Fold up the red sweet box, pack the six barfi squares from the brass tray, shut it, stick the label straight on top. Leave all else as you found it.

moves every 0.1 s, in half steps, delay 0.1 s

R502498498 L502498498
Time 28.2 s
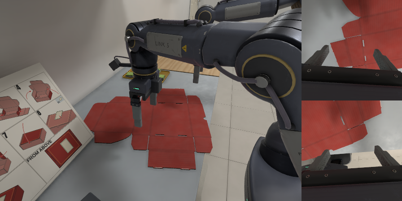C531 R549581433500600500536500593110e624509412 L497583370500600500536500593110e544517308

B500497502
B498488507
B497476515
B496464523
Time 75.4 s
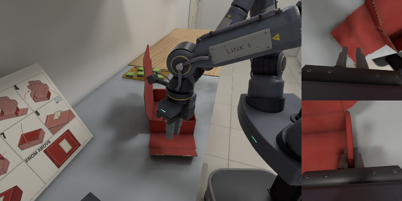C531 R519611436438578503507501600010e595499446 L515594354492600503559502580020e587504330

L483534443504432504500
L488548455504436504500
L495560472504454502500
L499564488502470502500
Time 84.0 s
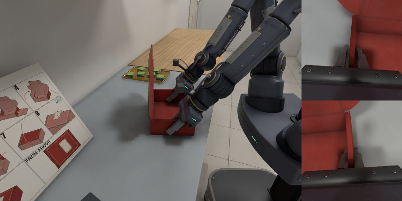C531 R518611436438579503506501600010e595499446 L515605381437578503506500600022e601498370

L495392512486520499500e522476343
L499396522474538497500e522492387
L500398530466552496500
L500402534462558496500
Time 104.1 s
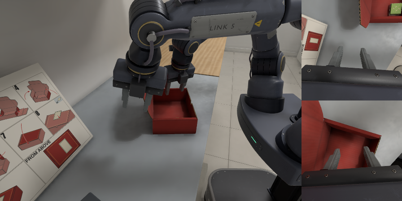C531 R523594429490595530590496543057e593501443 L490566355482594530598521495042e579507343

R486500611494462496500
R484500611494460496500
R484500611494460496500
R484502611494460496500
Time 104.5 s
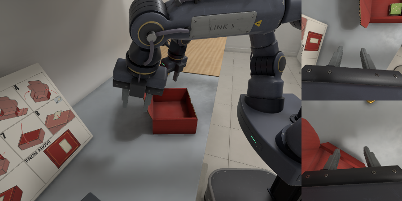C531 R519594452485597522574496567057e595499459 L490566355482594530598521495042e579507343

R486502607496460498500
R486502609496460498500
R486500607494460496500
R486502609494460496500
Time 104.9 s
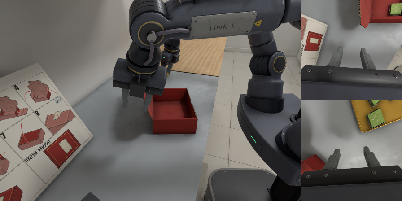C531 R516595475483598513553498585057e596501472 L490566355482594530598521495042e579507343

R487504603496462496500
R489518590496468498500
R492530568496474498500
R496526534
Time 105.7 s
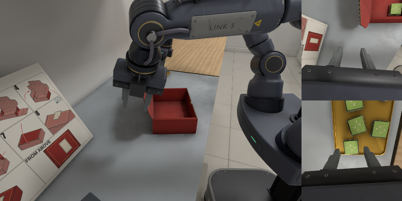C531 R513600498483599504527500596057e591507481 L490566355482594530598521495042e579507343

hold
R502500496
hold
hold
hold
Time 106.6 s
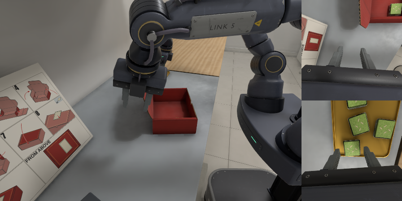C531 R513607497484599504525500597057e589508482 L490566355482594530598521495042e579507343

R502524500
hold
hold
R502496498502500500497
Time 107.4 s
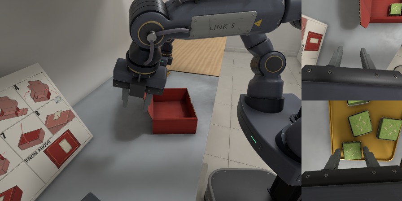C531 R513610497483599505524499597054e587509482 L490566355482594530598521495042e579507343

hold
R502500500500500502497
hold
R502498500500500500497
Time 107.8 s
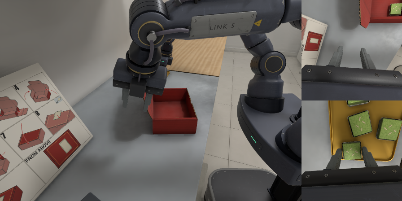C531 R513611497483598505524500597049e587509482 L490566355482594530598521495042e579507343

hold
R502498498500500500497
hold
R502498498500500500497
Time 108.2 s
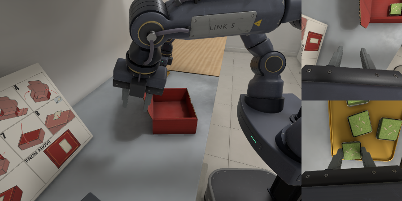C531 R513610497483598505524500597043e587509482 L490566355482594530598521495042e579507343

hold
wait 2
R502458496
R505420486500504500500
R514414459500518502500
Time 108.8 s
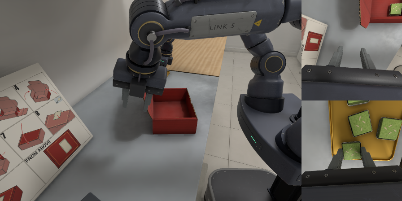C531 R513605497483598505525500597043e591507481 L490566355482594530598521495042e579507343

R524446429500534500500
R531466407500544500500
R534472396500546500500
R536476394500548500500
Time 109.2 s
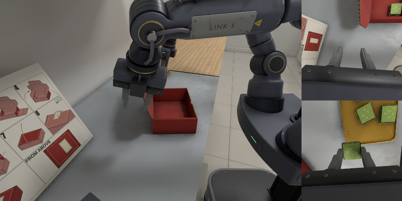C531 R518594482484598509547500588043e598501473 L490566355482594530598521495042e579507343

R532478396500548500500
R528480391498548500500
R524484393498548500500
R520488391498548500500
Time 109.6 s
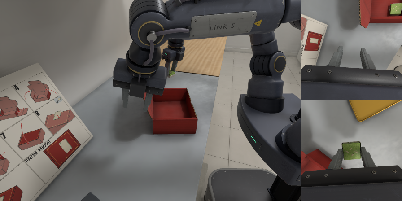C531 R524590460488598513574500568043e600498464 L490566355482594530598521495042e579507343

R516492391500548500500
R512494390500546500500
R510496388500546500500
R508498388498548500500
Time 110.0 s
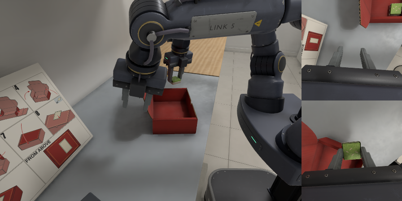C531 R526589437493598516592500540043e596498451 L490566355482594530598521495042e579507343

R508500388498548500500e471516432
R507510406498544500500
R508522422500538500500
R505542450500522500500
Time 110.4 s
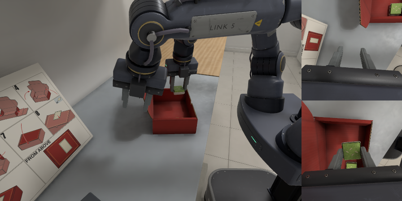C531 R528590416499598518600500508043e592502438 L490566355482594530598521495042e579507343

R503556472
R503568490498502502500
R502568498
R502560500
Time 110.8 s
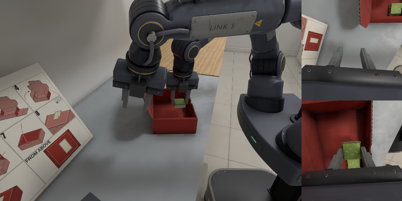C531 R528602410500598518600500501043e587506432 L490566355482594530598521495042e579507343

R502548500500500500509
R502526502
R502510502
hold
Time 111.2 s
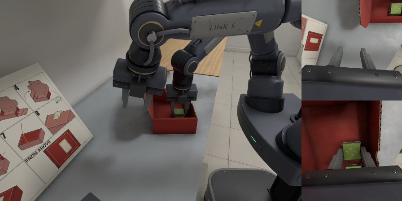C531 R528611410500598518600500501051e585508430 L490566355482594530598521495042e579507343

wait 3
R502498502
R502498504
hold
hold
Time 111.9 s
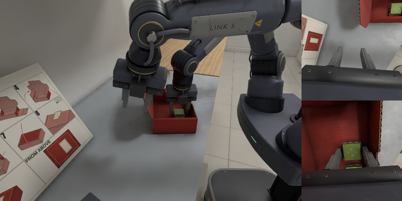C531 R528611410500598518600500501052e585508430 L490566355482594530598521495042e579507343

hold
R502456502
R502416506500498500505
R497406522500496500500
R492432544502490500500
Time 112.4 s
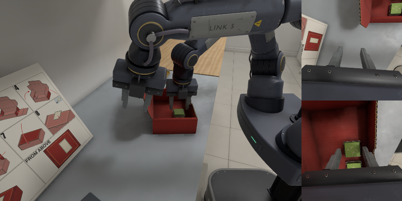C531 R528600411499598517600500502052e589504435 L490566355482594530598521495042e579507343

R482462571504484502500
R477484591504478502500
R474498605504474502500
R472500609506474502500
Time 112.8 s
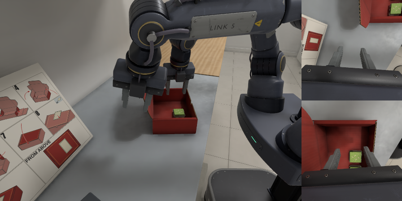C531 R524593426496598519599501514057e591501444 L490566355482594530598521495042e579507343

R474502607506474502500
R472500607506474504500
R470500607506474504500
R468500608506474504500
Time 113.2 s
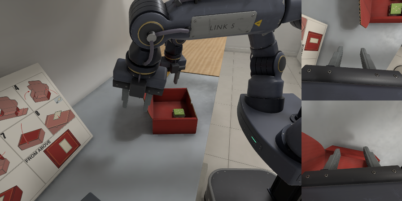C531 R517594448490597521594503533057e591501454 L490566355482594530598521495042e579507343

R466502604504476502500
R465500602504476502500
R461500602506474504500
R461500600506474504500
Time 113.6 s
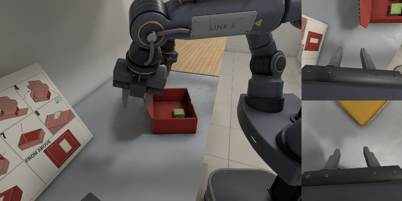C531 R510594470485596522587503549057e589503463 L490566355482594530598521495042e579507343

R459500602506474504500
R457500602506474504500
R459500600506474502500
R459500600506474502500
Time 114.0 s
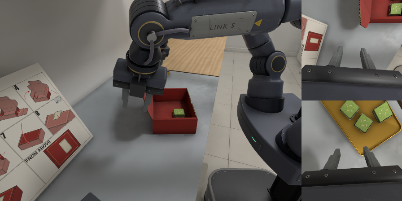C531 R501594491478595522576503565057e585507471 L490566355482594530598521495042e579507343

R459500602504474504500
R459498600504474504500
R459498600506474504500
R459502598506476504500
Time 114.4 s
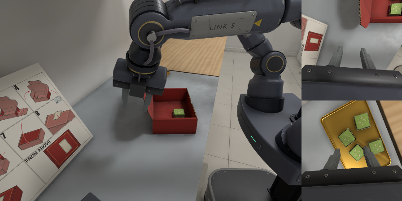C531 R492595511473594520563502578057e579515481 L490566355482594530598521495042e579507343

R466518580506480504500
R475530559504484502500
R488524529
R497508510
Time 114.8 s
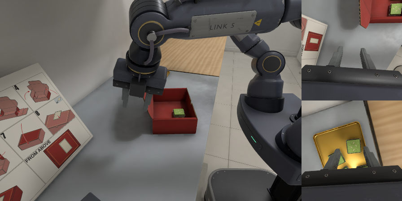C531 R485599527469593519552500585057e574524488 L490566355482594530598521495042e579507343

hold
hold
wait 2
R502496496
hold
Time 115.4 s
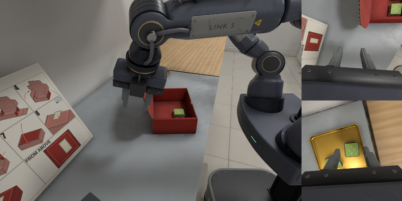C531 R485600527468593519552500585057e574523488 L490566355482594530598521495042e579507343

hold
hold
R500522498
R500546498
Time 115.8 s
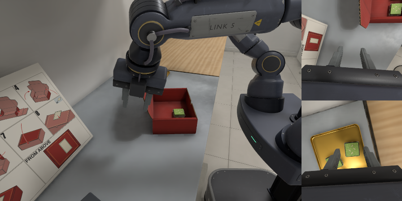C531 R485599527468593519552500585057e574524488 L490566355482594530598521495042e579507343

R502554500
R502540500
R504522500
hold
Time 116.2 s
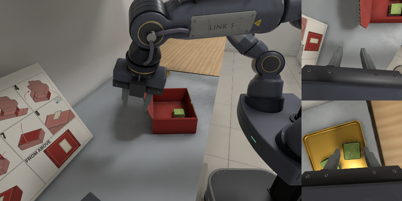C531 R485610527468593519552500585057e572527489 L490566355482594530598521495042e579507343

hold
R502498498500500502497
hold
hold
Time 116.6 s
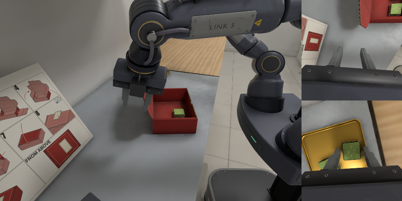C531 R485610527468593519552500585057e572526489 L490566355482594530598521495042e579507343

R500496500500500500497
hold
R502498498500500500497
hold
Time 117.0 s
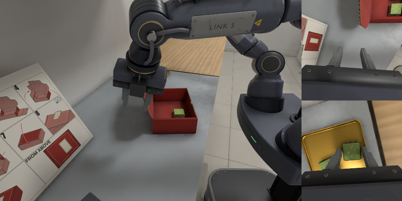C531 R485610527468593519552500585047e572526489 L490566355482594530598521495042e579507343

R502498498500500500497
hold
R502498500500498500497
hold
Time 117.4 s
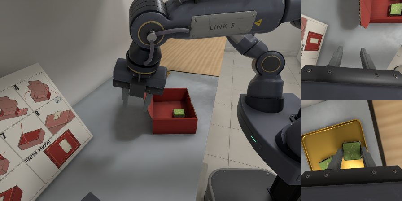C531 R485610527468593519552500585043e572526489 L490566355482594530598521495042e579507343

R502498500500500500497
R502498498
hold
hold
hold
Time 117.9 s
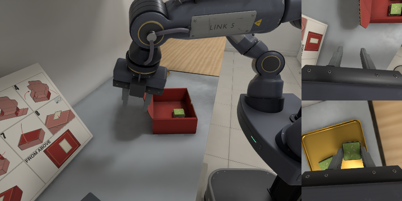C531 R485610527468593519552500586043e572526489 L490566355482594530598521495042e579507343

R504456494
R507420484
R518418457502496500500
R534454430500490500500
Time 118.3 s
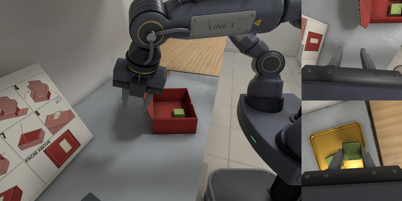C531 R487599523468593519551500586043e576520487 L490566355482594530598521495042e579507343

R541474410500488500500
R545482398500486500500
R548486394500486500500
R548486394500488500500e545460476
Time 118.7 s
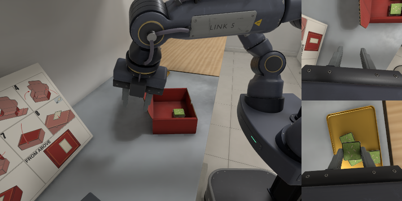C531 R495595503465592516542500591043e587509480 L490566355482594530598521495042e579507343

R547486396500488498500
R545488396500486498500
R548486394500486500500
R548486392498488500500
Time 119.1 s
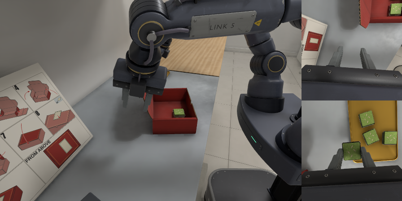C531 R505592482464592513534500594043e596502476 L490566355482594530598521495042e579507343

R543486396498488500500
R539488396500486500500
R534490394500486500500
R526492391500488498500
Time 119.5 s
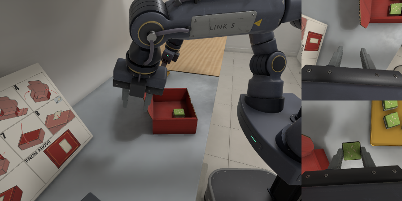C531 R513590460463592510525500597043e602498471 L490566355482594530598521495042e579507343

R516494389500488498500
R506496388500488500500
R500496386498486500500
R500496384498486500500
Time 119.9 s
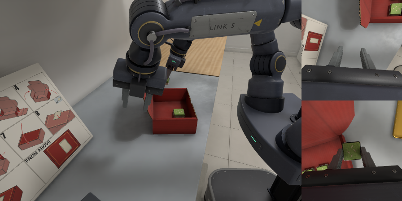C531 R514589437463593506516500599043e599498464 L490566355482594530598521495042e579507343

R498498386500486500500
R498498386500486500500
R498498388500486500500
R500498388498486500500
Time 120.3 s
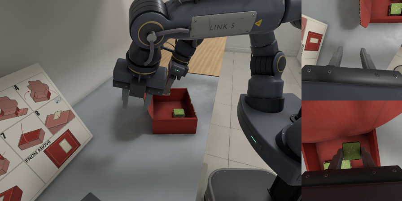C531 R514589413463593503507500600043e592500453 L490566355482594530598521495042e579507343

R499508402500488500500
R498520420500490502500
R499538446500494502500
R502554468
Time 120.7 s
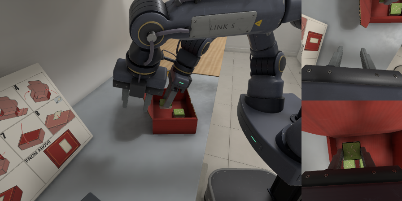C531 R513593396462593501500499600043e587503443 L490566355482594530598521495042e579507343

R501564490
R502568498
R502562502
R502548502500500500509
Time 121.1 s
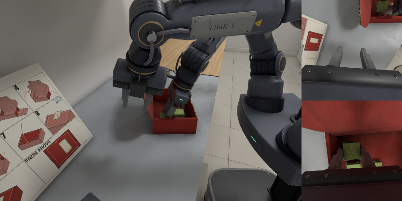C531 R513607394462593500500499600043e583507437 L490566355482594530598521495042e579507343

R504526502
R504508502
hold
hold
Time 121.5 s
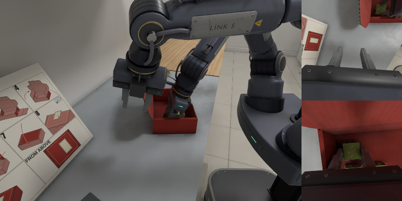C531 R513610395462593500500499600052e582508436 L490566355482594530598521495042e579507343

R500498500
hold
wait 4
R502500504
hold
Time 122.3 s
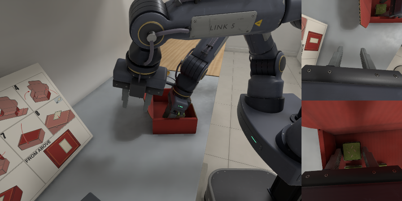C531 R513610394462593500500499600052e582508436 L490566355482594530598521495042e579507343

hold
hold
R502454502
R502414506500498500506
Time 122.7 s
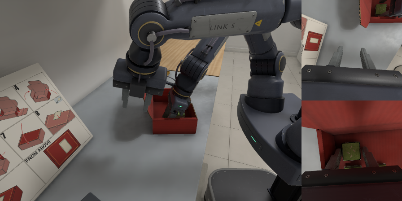C531 R513610395463593501500499600052e582507437 L490566355482594530598521495042e579507343

R503408524500494500500
R499432548500488498500
R498464576502482496500
R497488596502476494500
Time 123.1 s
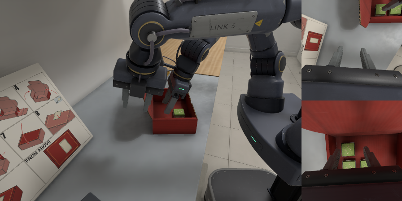C531 R513594401463593498493499600058e588502449 L490566355482593530598521495042e579507343

R498500608502474494500
R496500614502472496500
R496500612502472496500
R498502608504472496500
